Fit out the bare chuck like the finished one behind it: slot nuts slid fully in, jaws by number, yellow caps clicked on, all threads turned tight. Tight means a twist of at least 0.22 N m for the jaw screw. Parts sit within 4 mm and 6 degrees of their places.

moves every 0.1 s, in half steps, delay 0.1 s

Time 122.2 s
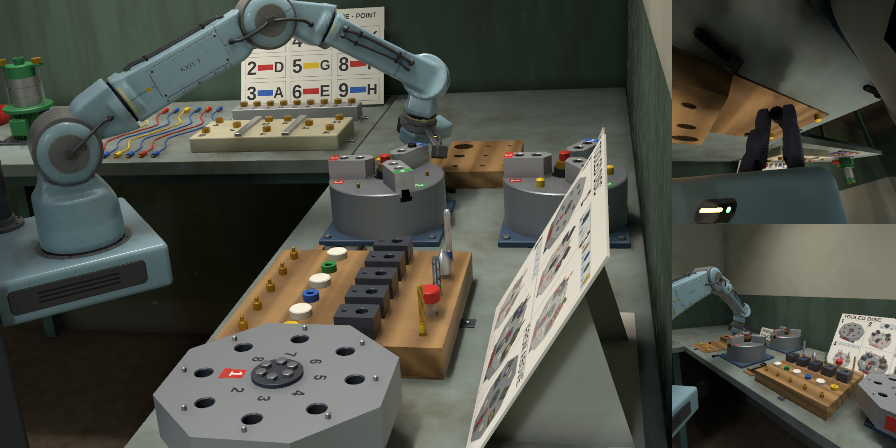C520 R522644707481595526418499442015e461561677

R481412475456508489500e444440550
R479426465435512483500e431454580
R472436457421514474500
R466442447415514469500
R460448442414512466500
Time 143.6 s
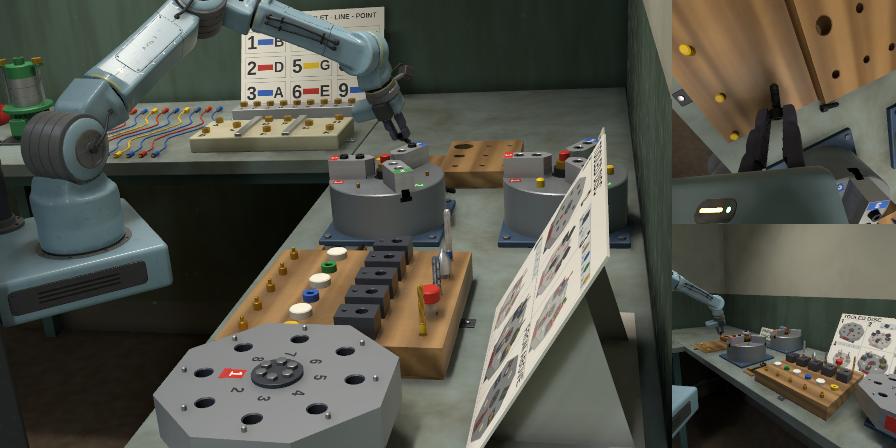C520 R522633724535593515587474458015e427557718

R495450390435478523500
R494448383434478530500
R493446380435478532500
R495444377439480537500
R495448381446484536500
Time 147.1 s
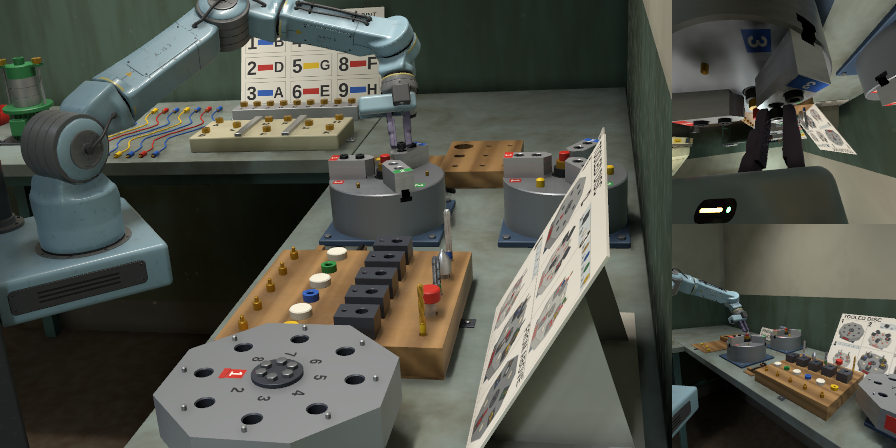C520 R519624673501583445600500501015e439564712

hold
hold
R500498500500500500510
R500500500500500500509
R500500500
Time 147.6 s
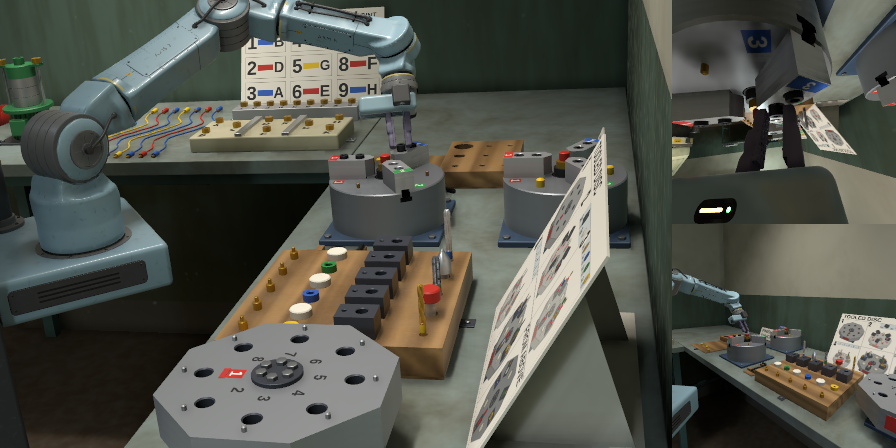C520 R519624673501583445600500501025e439564712

hold
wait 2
R501488503
R501476507
R504462513500498500500
R510458521502496501496
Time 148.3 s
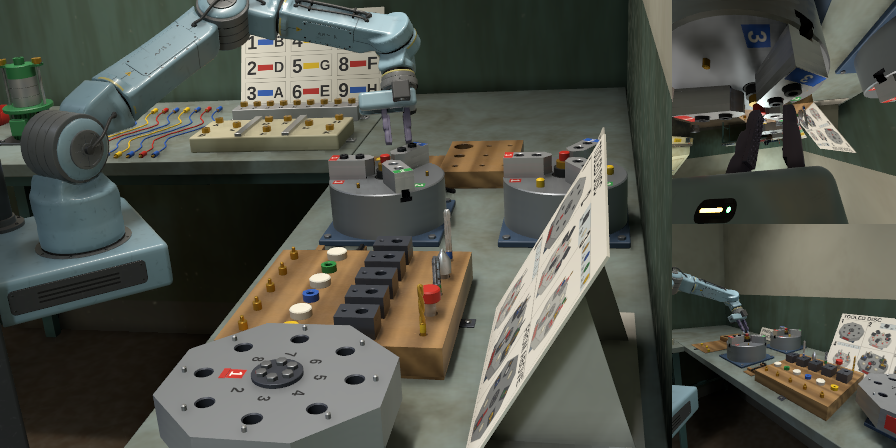C520 R519621674501583445600500501024e439563712

R517474529508490506500
R526498538513480513500
R537522552523464521500
R544536564533448528500
R547544568539436529500
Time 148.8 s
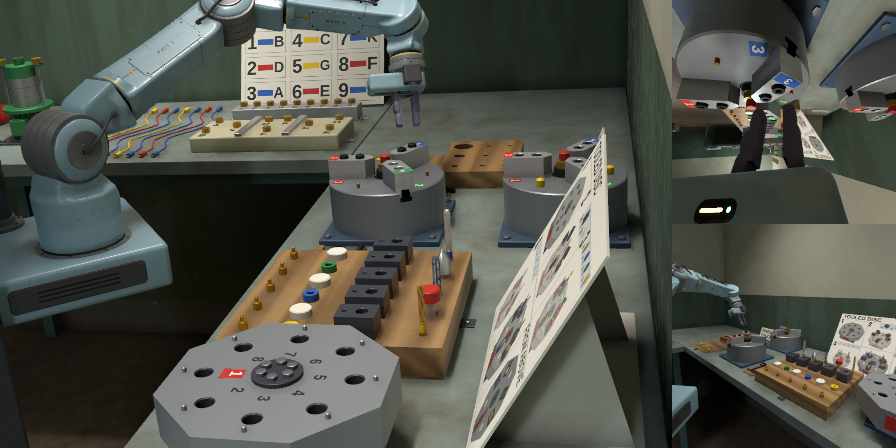C520 R526619685500590457597510523020e446562703

R548554569544428524500
R543562562545428518500
R536570554543430513500
R529576541534444508500
R519568530523464503500
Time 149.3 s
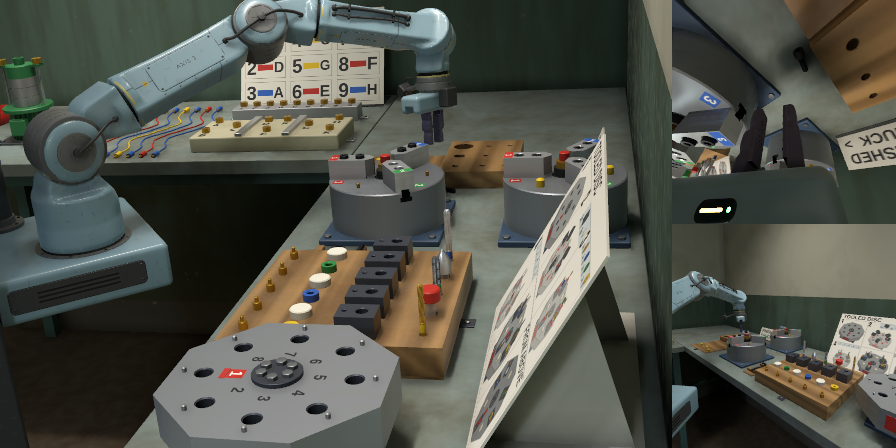C520 R537633700498600491564508576020e458569691

R513552520513482502500
R508534511504494500500
R503518504
hold
hold
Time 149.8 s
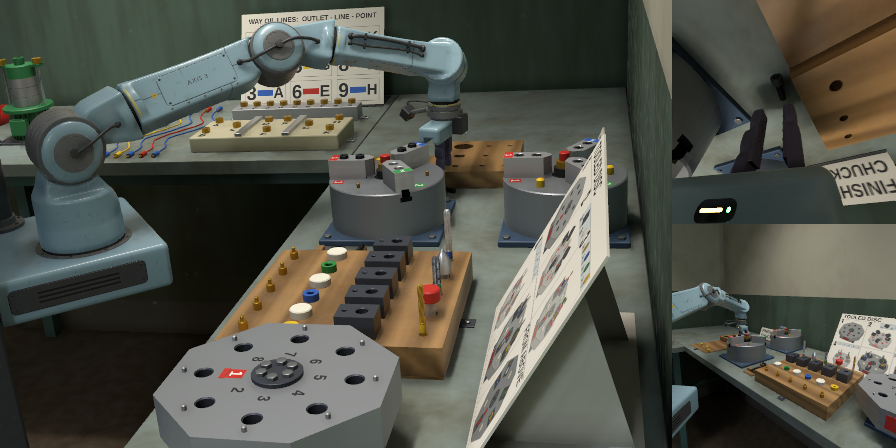C520 R540645705497600502550500587020e462578687

hold
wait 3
R496510503504500496500e489486513
R493524505510502489500
R492536507513502482500
R492544507515502479500
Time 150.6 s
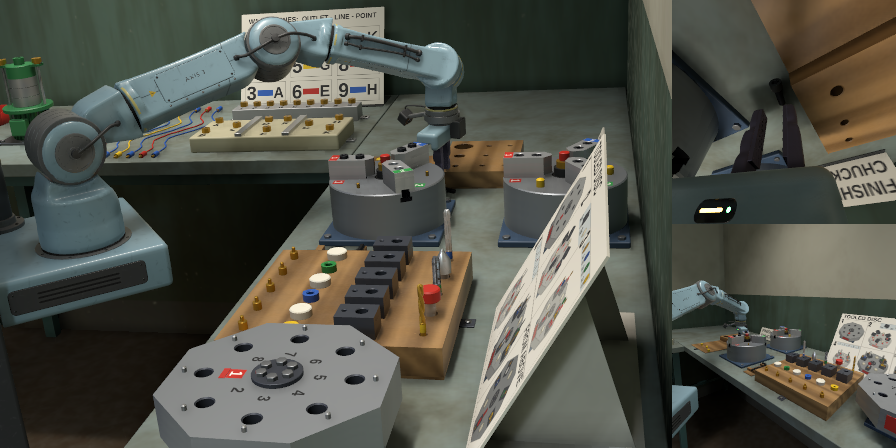C520 R539648705501600505551495586020e460575690

R495538506512502486500
R500528504
R502518501
hold
R500498500
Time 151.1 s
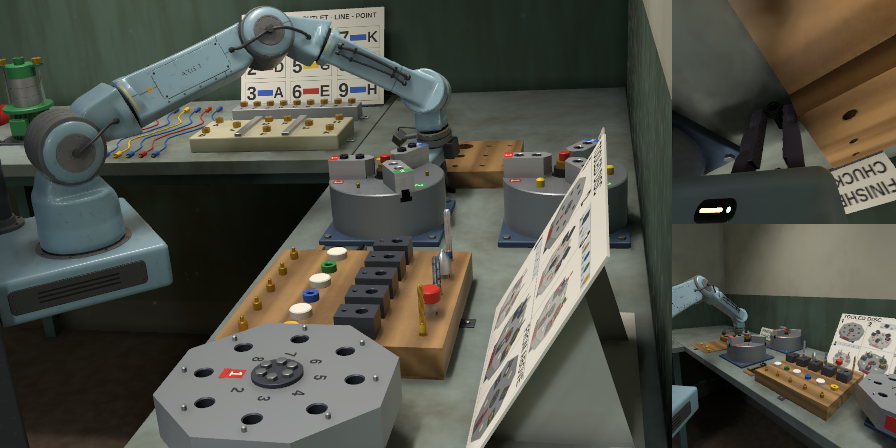C520 R538657707512598513550483585020e458571691

R500498500500500500480
hold
R500500500
hold
hold
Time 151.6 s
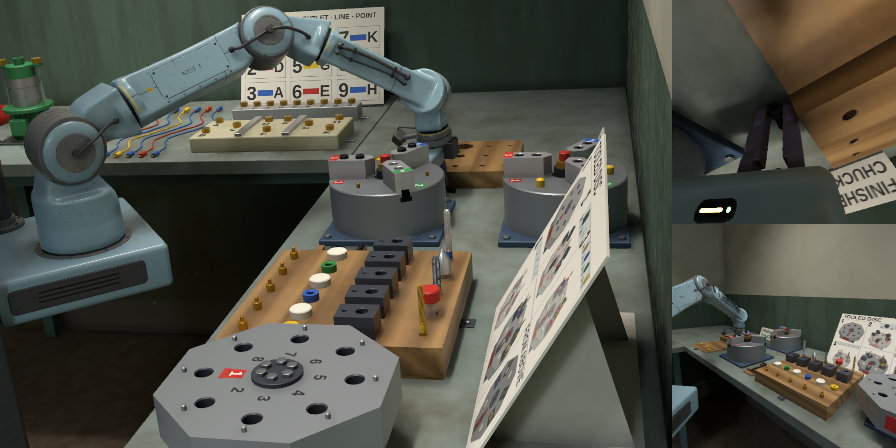C520 R538657707512598513550483585015e458571691

hold
R500486500
R500466500
R498436495
R496414487
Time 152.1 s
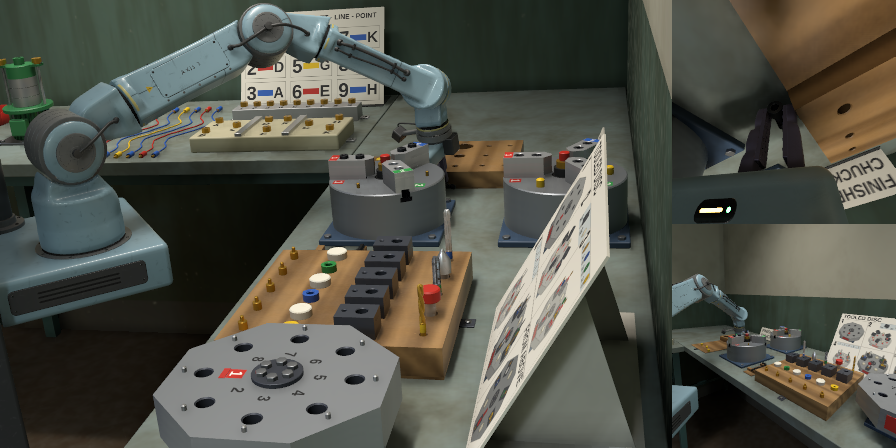C520 R538653707512598513550482585015e458569691

R488400470506506501500
R483404453517514502500
R481420444538530505500
R479438440558544509500e487422415
R478454437572552518500
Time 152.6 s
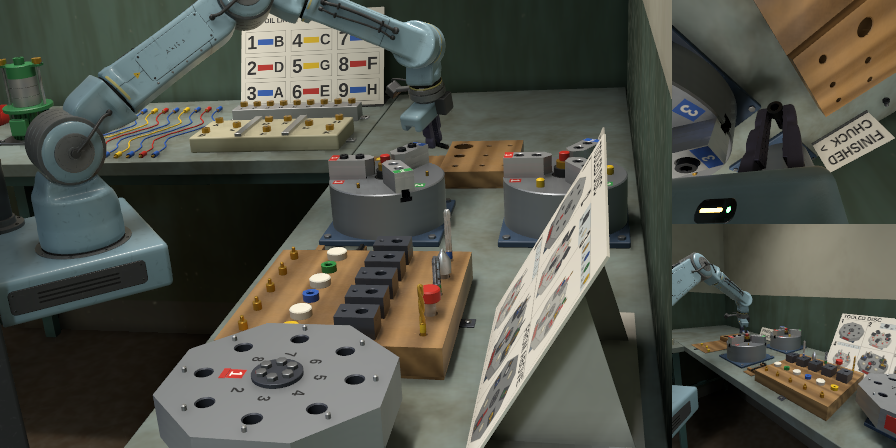C520 R535629698513596526560472574015e452549681

R476458436577552525500
R476460432580548533500
R475464429580542540500
R474466427581534547500
R472466421581526552500
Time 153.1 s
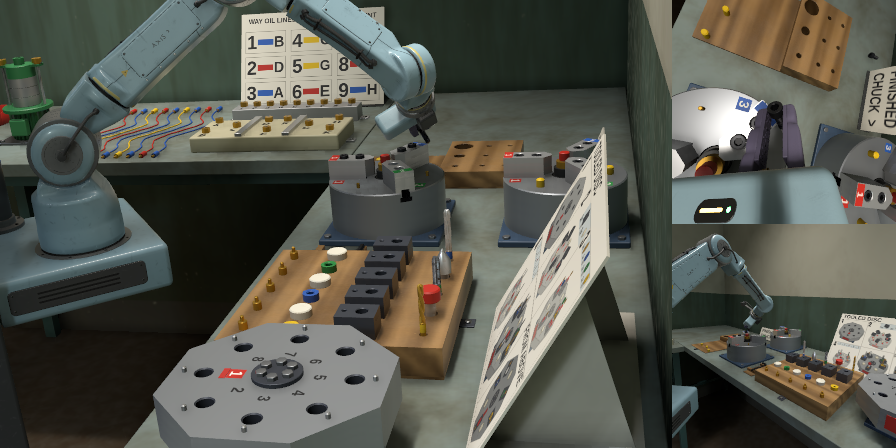C520 R527616678518557581594465504015e454539647

R472468412571518547500
R470474404555510538500
R468478403531504522500
R471488410
R479508438
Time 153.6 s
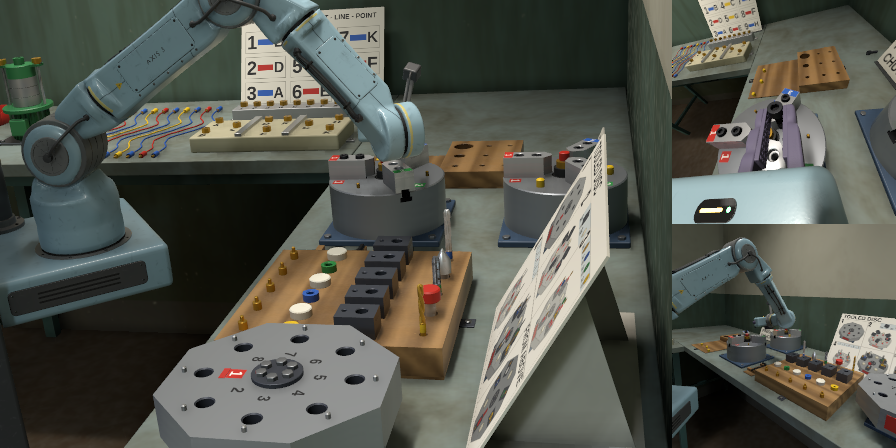C520 R520609656517519597599500483015e455543626

R487528462
R495536484
R498532495
R500520500
hold
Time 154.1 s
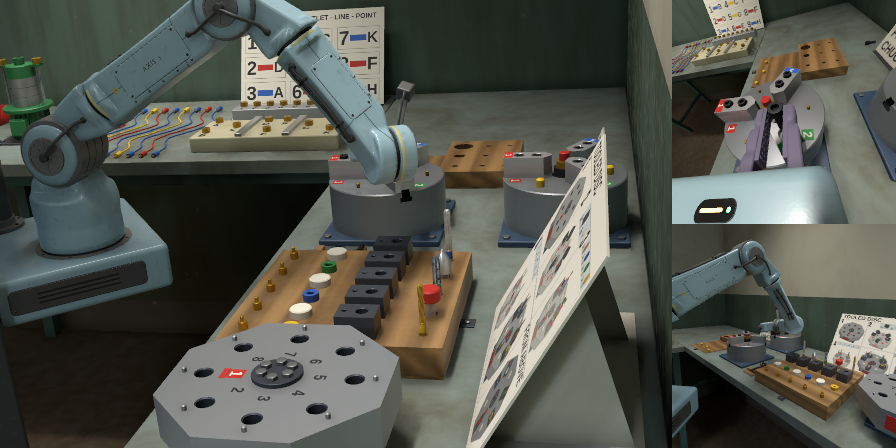C520 R516615646516518597599500483015e456547618

R500500500
hold
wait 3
R500502500
R499504502501500498500
R499506502502500496500
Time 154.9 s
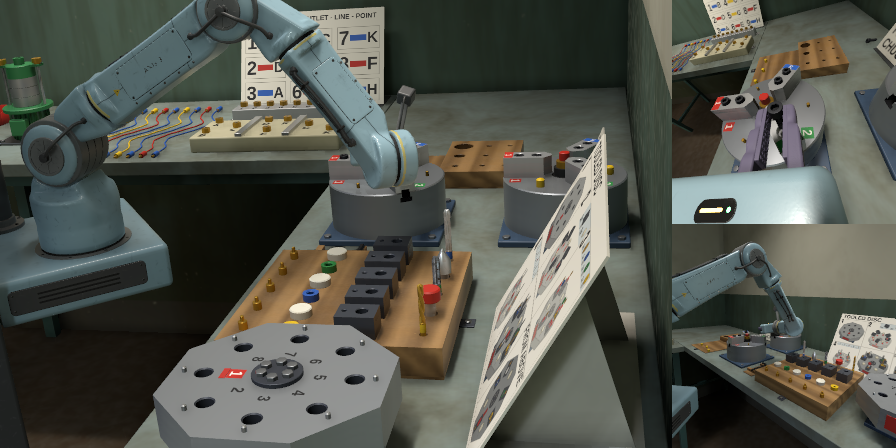C520 R516616647516518597599500483015e456547619

R497508501503500495500
R498510499
R500510500
R500510500
R500512500498500499500
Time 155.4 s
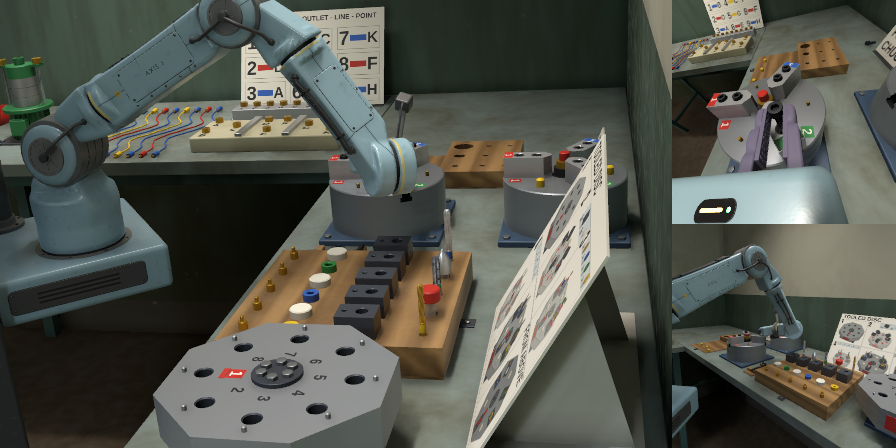C520 R516618647517516597599498483015e456549617

R500512500
R500510500
R500510500
R500510500
R500510500
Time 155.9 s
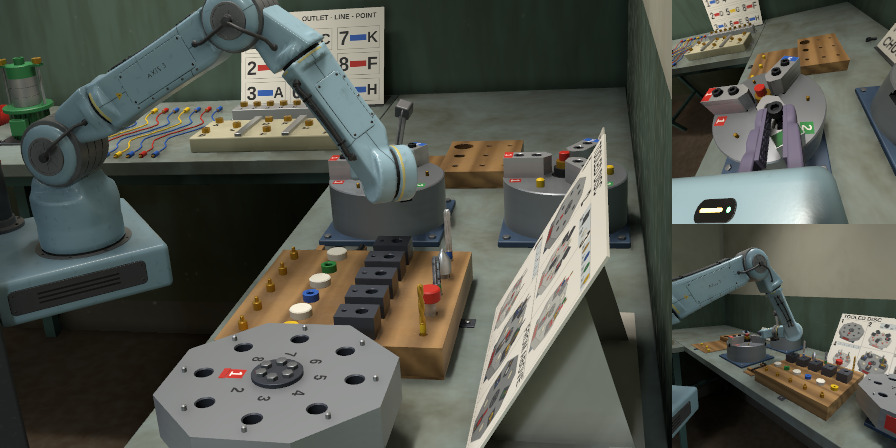C520 R516622647517517597599497483015e457551617

R500510500
R500508500
R500506500
hold
R500502500
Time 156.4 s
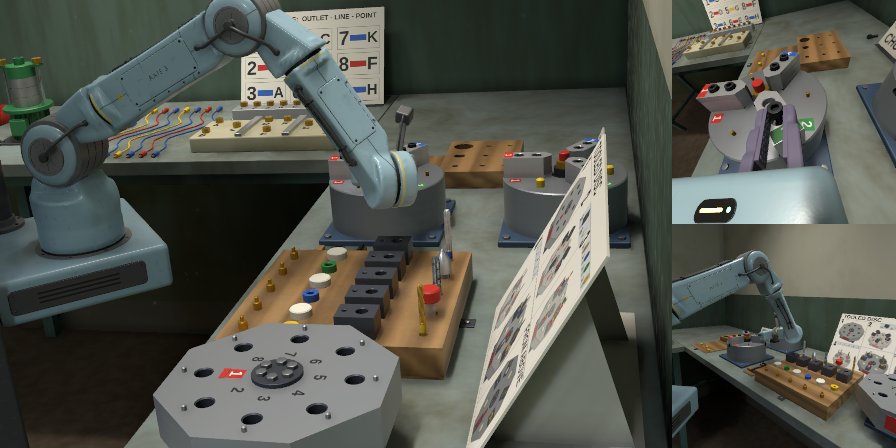C520 R516624647517517597599497483015e458552617

hold
hold
R500500500500500500510
R500500500500500500509
hold
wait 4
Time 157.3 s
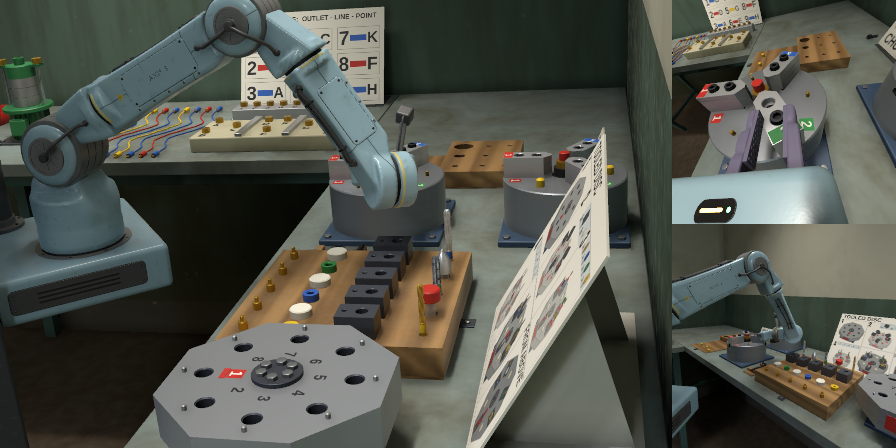C520 R516624647517517597599497483024e458552617

hold
R498492490
R498480481
R496466476
R494460481498498499500
R490468506495498497500
R487480538491498496500
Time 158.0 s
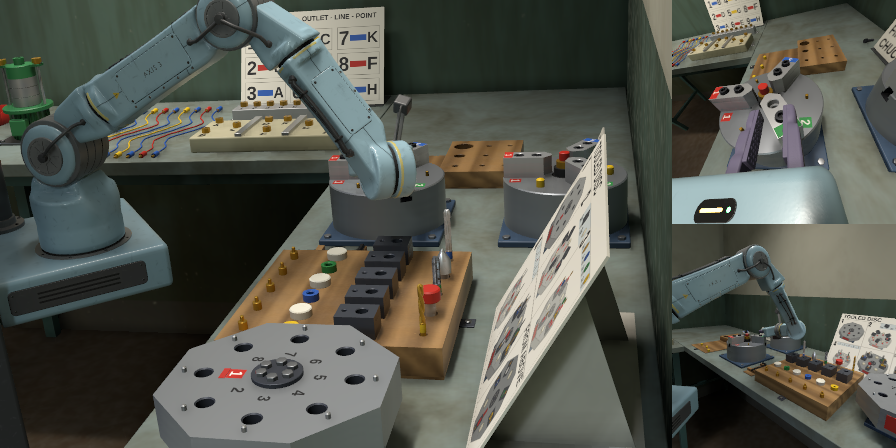C520 R515616642516518597599496484024e454546616

R483494574476496490500
R477506600460494482500
R475512613446488478500
R476516615438484476500e459440631
R477516609437480478500e453450629
